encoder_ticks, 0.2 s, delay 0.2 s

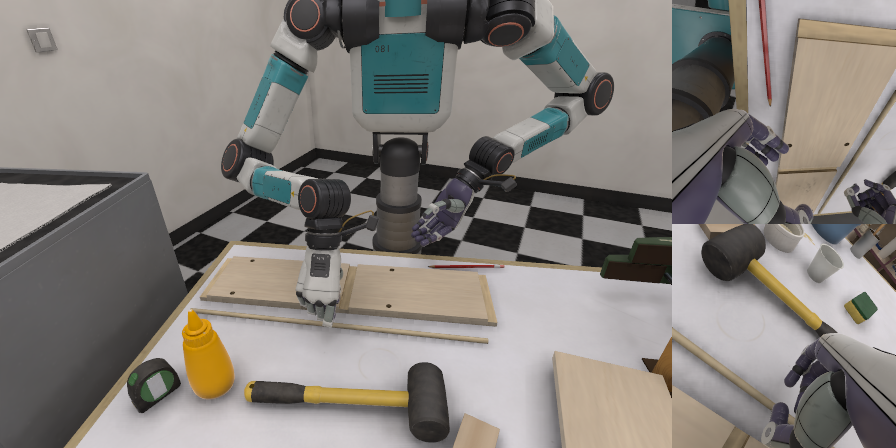R joints 19 31 -48 112 15 -84 51, 405 -97 44, -24 0 -97, 97 1 -24, 6, tips 17 30 104, 18 65 105, 6 36 87, -8 32 78, -18 32 70. L joints -44 45 -25 140 -164 31 3, 198 71 117, 69 -72 -9, 19 6 98, 61, tips 15 -10 122, 21 -86 123, 4 -86 123, -13 -86 120, -27 -87 105. Torso joints 434. Camera 933 46 555, -84 -20 -50, -20 98 -5
2268,2398,1506,3321,2223,1090,2627,6,17,30,104,18,65,105,6,36,87,-8,32,78,-18,32,70,1545,2563,1763,3642,184,2404,2077,61,15,-10,122,21,-86,123,4,-86,123,-13,-86,120,-27,-87,105,434

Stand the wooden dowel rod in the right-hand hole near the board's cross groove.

2263,2394,1503,3301,2215,1111,2625,6,17,30,104,18,66,104,6,36,87,-8,32,77,-17,32,71,1546,2563,1762,3642,184,2404,2077,61,15,-9,122,20,-85,123,4,-86,122,-12,-86,119,-27,-87,105,434
